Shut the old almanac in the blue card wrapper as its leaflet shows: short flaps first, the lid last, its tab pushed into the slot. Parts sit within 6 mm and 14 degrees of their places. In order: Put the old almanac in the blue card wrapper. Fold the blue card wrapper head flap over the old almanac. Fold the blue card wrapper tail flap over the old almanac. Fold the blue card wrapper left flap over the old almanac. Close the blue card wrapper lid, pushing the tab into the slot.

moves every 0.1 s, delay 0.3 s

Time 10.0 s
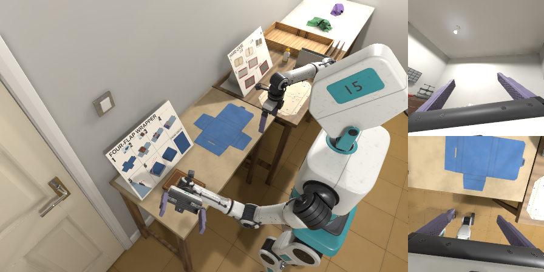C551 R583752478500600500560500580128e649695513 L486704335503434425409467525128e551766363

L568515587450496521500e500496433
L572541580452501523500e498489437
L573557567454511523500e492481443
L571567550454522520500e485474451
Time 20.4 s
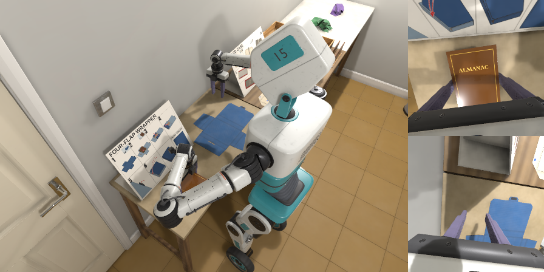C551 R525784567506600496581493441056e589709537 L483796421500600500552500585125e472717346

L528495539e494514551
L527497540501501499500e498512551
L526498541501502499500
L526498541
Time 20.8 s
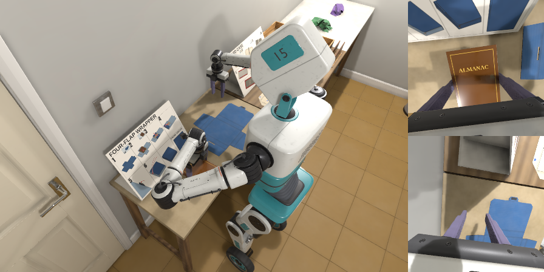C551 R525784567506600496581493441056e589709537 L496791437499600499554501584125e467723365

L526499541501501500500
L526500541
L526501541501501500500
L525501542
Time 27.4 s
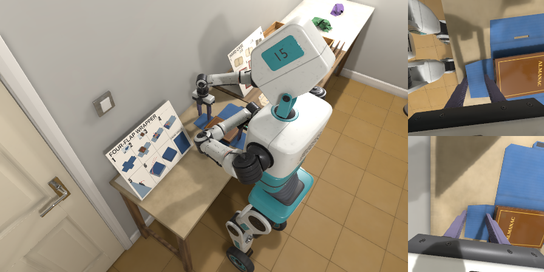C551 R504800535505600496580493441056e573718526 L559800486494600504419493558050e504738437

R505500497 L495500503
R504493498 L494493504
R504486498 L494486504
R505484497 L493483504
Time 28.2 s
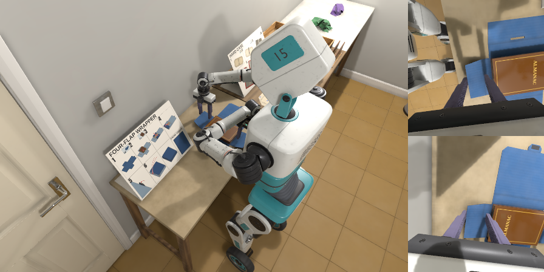C551 R505796535505600497580494440057e575716528 L558796487495600503419494559051e503736437

R519483484492499503508e529493519 L479482515508499496500e479489490
R524487483488500506500e538498521 L477486516511499494500
R525489483485500508505e545503520 L476489516514500492500
R525494483484500509500 L476493516515500490500
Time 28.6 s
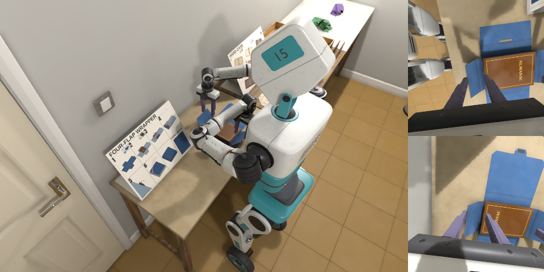C551 R511787530502600494581495441065e582712533 L553787490498600507419494558050e499731438

R523497485484500510504 L477497515515500490500
R519499488484500510500 L480501513515500490500
R516500490485500509505 L484504510514500491500
R514503491488500508500 L485509509509500495500
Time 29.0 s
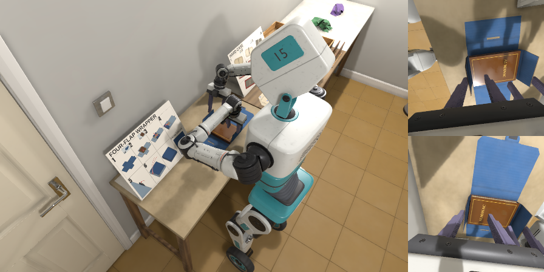C551 R521783523488596473581494442075e601713542 L543783497512596527418494557050e487732426

R514506491491500507500 L485514509
R514510491493500505500 L487518508
R512514492494500504500 L491519507
R509517493497501503500 L494518504
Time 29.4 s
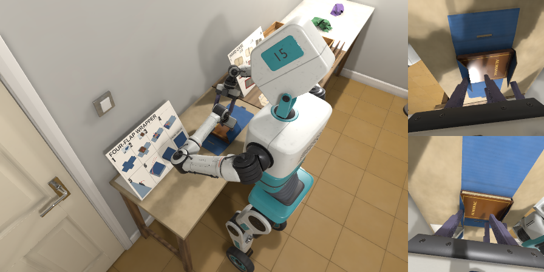C551 R528783519474586455582495443080e618719543 L536785502522588542417494556050e480738412

R507519495500502502500 L496514501
R505519497502502501500 L497508500500499500500
R504518500502502501500
R503511501
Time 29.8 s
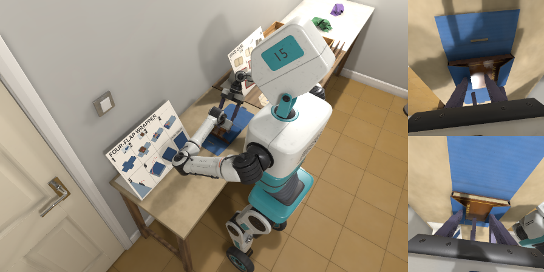C551 R532789516467580450582498442080e627723542 L532793504522588542417494556050e481740411

L499503500
hold
hold
L498496498
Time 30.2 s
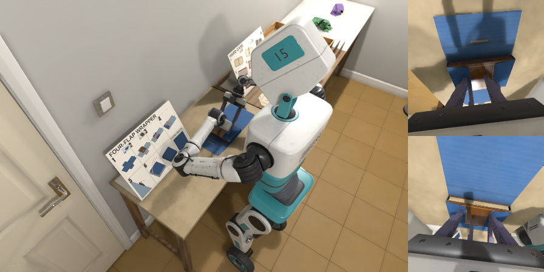C551 R533794515464580452580501441080e631724541 L532793504522588542417494555050e481741410

L496489496499502502510
L495486493500508503500
L493490489499515505500
L489493486499522507500
L486494484498526509500
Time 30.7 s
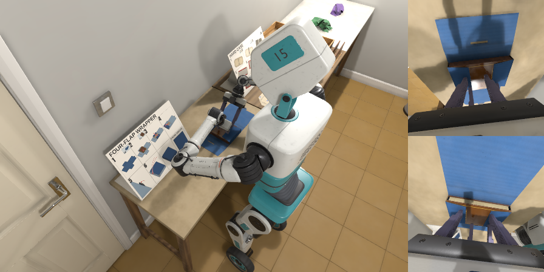C551 R533794515464580452580500441080e631724541 L531791503522588542418494556050e480739410

L483497484498527509500
L480500487498528509500
L478504489498528510500
L478506490498528510500
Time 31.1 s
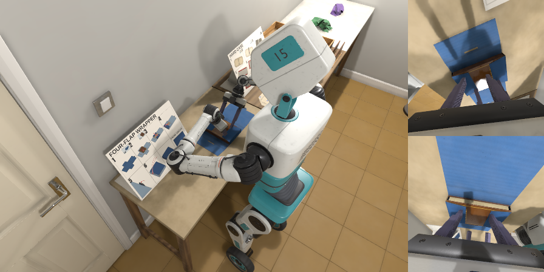C551 R533794515464580452580500441080e631724541 L526787497524591533440487579060e476733408

L477507491498528509500
L477508493499528509500
L477509493499528510500
L477509493498527510500
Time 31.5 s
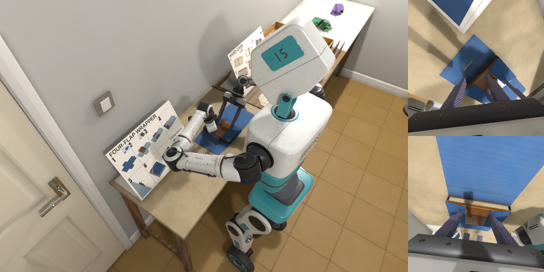C551 R533794515464580452580500441080e631724541 L517789492521595521481483597060e474727408

L478512494498527510500
L480513495499527509500
L487514496498524508500
L494515498498519507500
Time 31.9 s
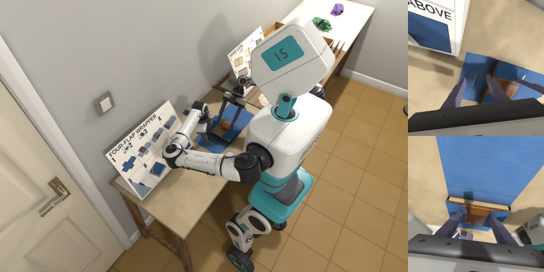C551 R533794515464580452580500441080e631724541 L507792488514598511525486596060e473724410

L498514500500510504500
L500512501
L500508500500500500500
hold
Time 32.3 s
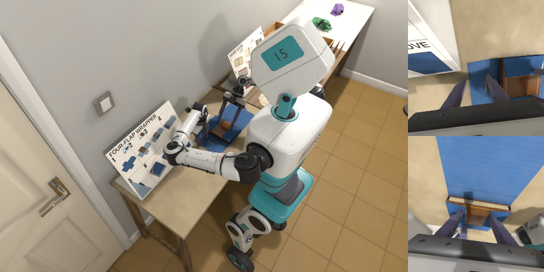C551 R533794515464580452580500441080e631724541 L501799487505600505559493581060e474723412

hold
L503502504
L506502507
L507501508501501499500
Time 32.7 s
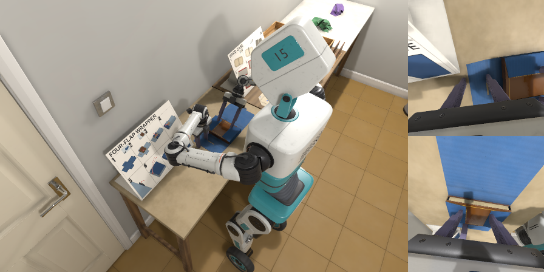C551 R533794515464580452580500441080e630724541 L501801487504600505561493579060e474724413

L506500507
L503496504
L502493503
L500496499
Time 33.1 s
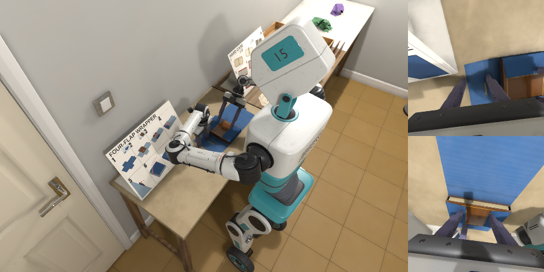C551 R533794515464580452580500441080e630724541 L502801488504600505561494579060e475724415

L498501496
L498505498
L501506502
L503504504
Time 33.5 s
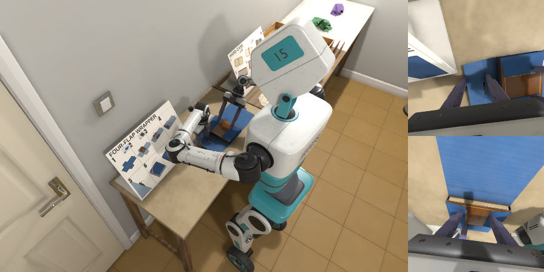C551 R533794515464580452580500440080e631724541 L502800488504600505562493579060e475723414

L504500505
L504492505502500498500
L503484504505500496500
L503481505508500494500
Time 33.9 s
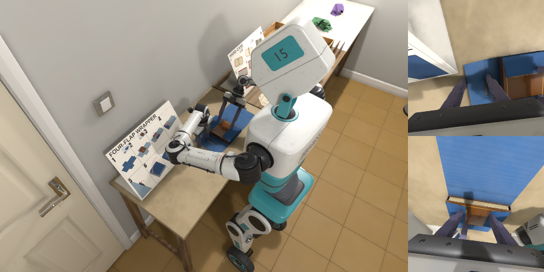C551 R533794515464580452580500440080e631724541 L502801488504600505561494579060e475724414

L504480506510500493490
L505478507510500492500
L507477509509500493476
L508479511506500495500
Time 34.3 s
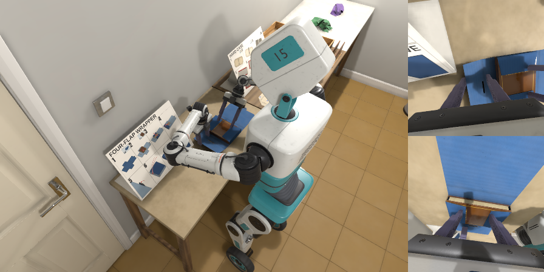C551 R533794515464580452580500440080e631724541 L503796489508599511561486578060e473723411

L511482514504500497472
R501506500 L513487518501500499500
L515491520
L518498525
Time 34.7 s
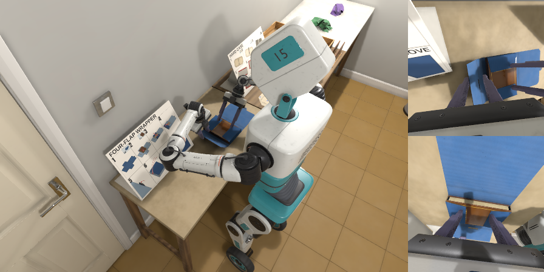C551 R533794515464580453580500440080e631724541 L505787492517596523559471576037e470722405

L521506528
L521514528498500502500
L518520524495500504500
L511519516494500505500
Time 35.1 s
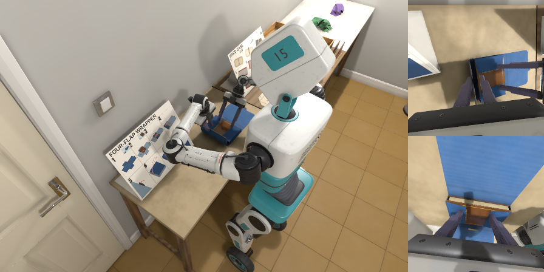C551 R533794515464580452580500440080e631724541 L512783501518596523559470575025e474720414

L503516506496500504500
L493509493498500502500
L485505483
L483511480501499499500
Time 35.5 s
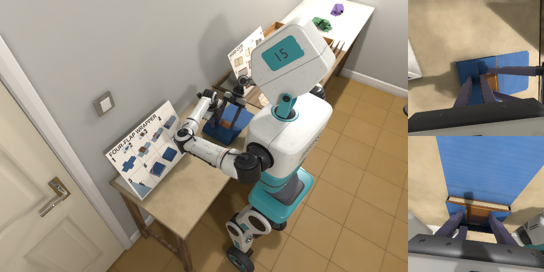C551 R533794515464580452580500440080e631724541 L519789510513598517560479577025e484721429

L487515484505499496500
L492497491510500492500
L495473494513500489494
L489464486513500490500
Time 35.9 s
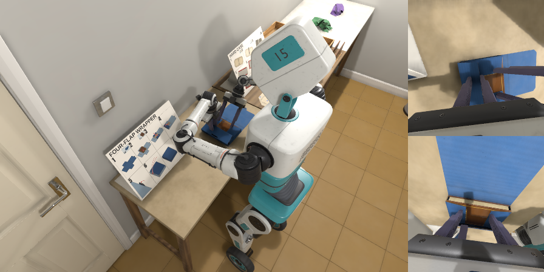C551 R533794515464580452580500440080e631724541 L516792506512598516560480577026e481722425

L481470477512500491500
L479492474513500490500
L483514478514500488500
L496530495514500488500
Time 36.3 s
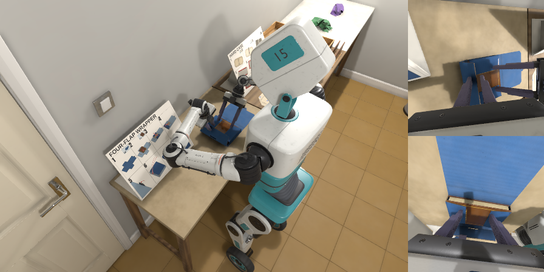C551 R533794515464580452580500440080e631724541 L512784501525591533556458572025e472724408

L507536510513500490500
L508525510508500494500
hold
L499501501
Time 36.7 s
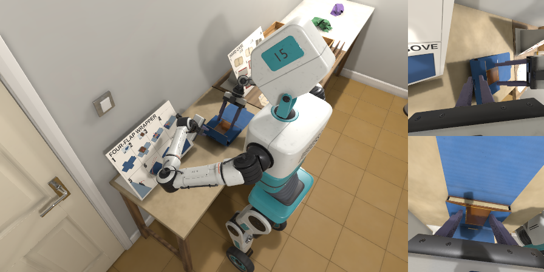C551 R533794515464580453580500440080e631724541 L506787493539577551547436560020e470732385

hold
L501501502
L506502508501500499500
L511503514503500497500
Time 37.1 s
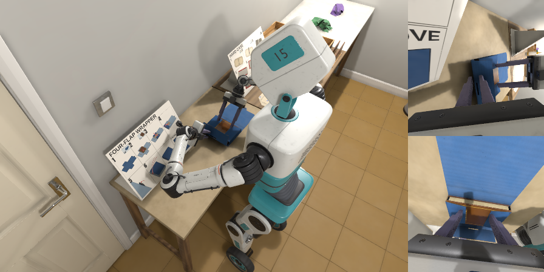C551 R533794515464580452580500440080e631724541 L508793496543570556543429555020e472738384

L511503514506500495500
L508503510509500493500
L502511503507500495500
L498517499503500498500
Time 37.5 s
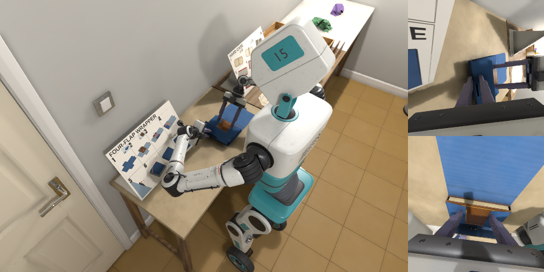C551 R533794515464580452580500440080e631724541 L510794499545568558542427554020e473739386

L496520495499500500500
L494521493497500502500
L494522492495500503500
hold
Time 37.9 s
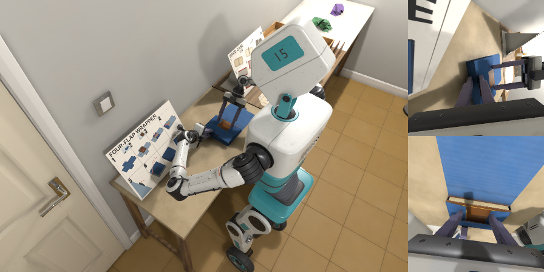C551 R533794515464580452580500440080e631724541 L512796501550559564536419546021e477745384

L495521493494499503507
hold
L495522494494500503500
hold
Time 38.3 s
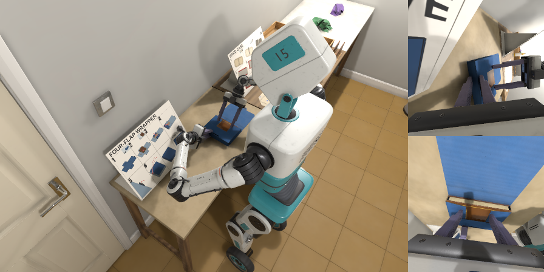C551 R533794515464580453580501440080e630724541 L512797501550557565536418544023e477746383

hold
hold
R502498502
R504490504501498499500
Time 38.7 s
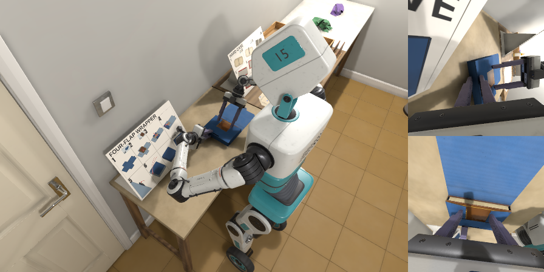C551 R533794515464580453580501440080e630724541 L512797501551557565535418544023e477746383

R505488509504493501500
R508490513507486502500
R512492518509480502500
R516493522511476502510
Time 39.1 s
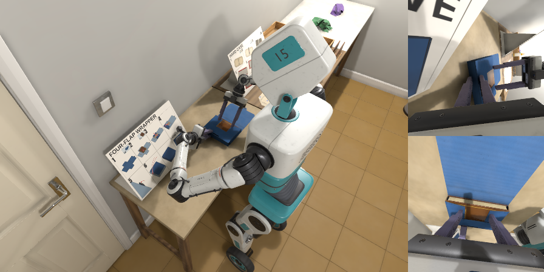C551 R535792516465581453581500441080e631723542 L512797501551557565535418544023e477746383

R518496523512474502500
R518500524512474502500
R518503524511474503500
R519506524511474503500
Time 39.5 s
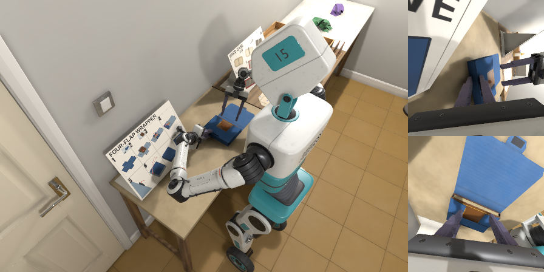C551 R541787523475586456594510467080e631720543 L512797501551557565535418544023e477746383

R518508525512474503500
R517509524512474502500
R517510524512474502500e506492501
R517510524512475503500e510493500
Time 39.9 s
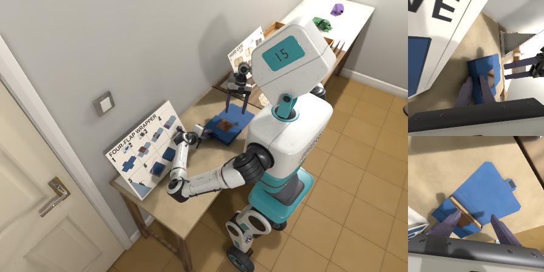C551 R550788533487593465598517509090e631718543 L512797501551557565535418544023e477746383

R516512524512475503500
R514515522512475503500
R509516515510478502500
R503517508508483502500
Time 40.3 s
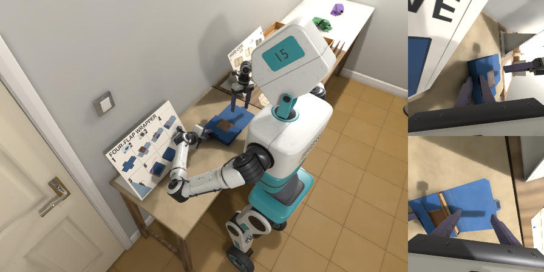C551 R558792543494598479586515550090e634715543 L512797501551557565535418544023e477746383

R500516503504491501500
R499514501501497500500
R498508501
hold
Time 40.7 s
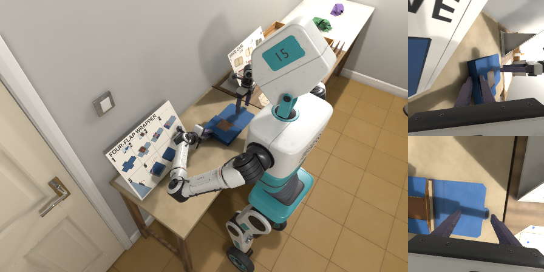C551 R562798550495600494564508577090e638716542 L512797501551557565535418544023e477746383

hold
R497503498501501499500
R496503496503501498500
R494502494502500498500
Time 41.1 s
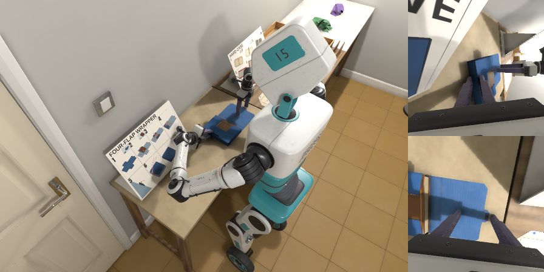C551 R563801550495600495561507579090e638717542 L512797501551557565535418544023e477746383

R494501495
R495500497501500498500
R496499497503500497500
R496499497503500498500
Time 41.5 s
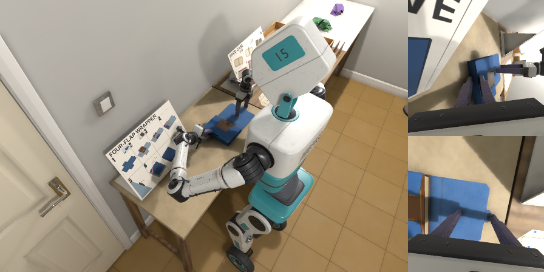C551 R562802549498600499562502579090e635717543 L512797501551557565535418544023e477746383

R495499496502500498500
R495498496502500498500
R495498495
R494498494498500501500
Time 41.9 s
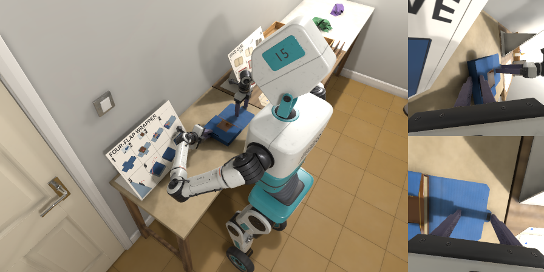C551 R561801548502600503562496578090e633717543 L512797501551557565536418544023e477746383

R493497493497500502500
R492498492495499503500
R492499493494500504500
R493501494495500503500
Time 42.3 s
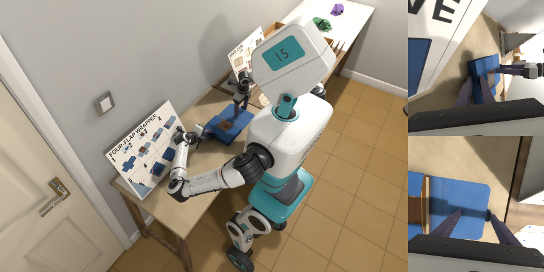C551 R561799547504600506562493578091e631717543 L512797501551557565536418544023e477746383

R494503494496500502500
R494507495497500502500
R496508496497500502500
R499498500497500502500
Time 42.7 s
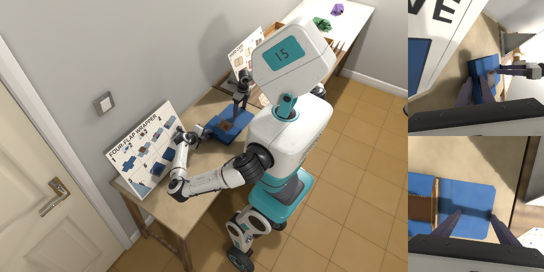C551 R558798544500600500562501579090e632717543 L512797501551557565536418544023e477746383

R502487504497500502500
R504486509
R507493511
R507502511
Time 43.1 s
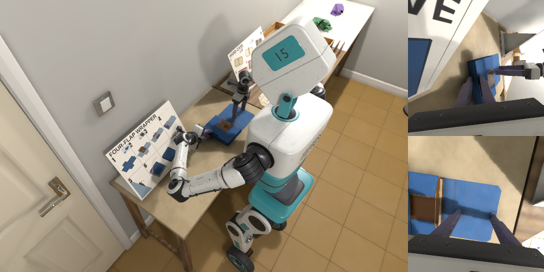C551 R557799542496600495562506579090e632718543 L512797501551557565535418544023e477746383

R505509509
R502513505
R499514501
R498512499
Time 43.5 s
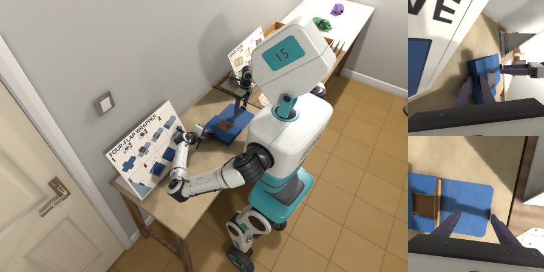C551 R559795546495600494561508579090e636716543 L512797501551557565536418544023e477746383

R498509500
hold
hold
R497502499
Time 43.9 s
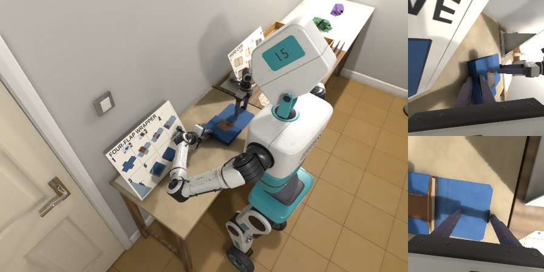C551 R560800547495600494562508578090e636718542 L512797501551557565536418544023e477746383

R495501496
R495501495
R496500498
R497496498
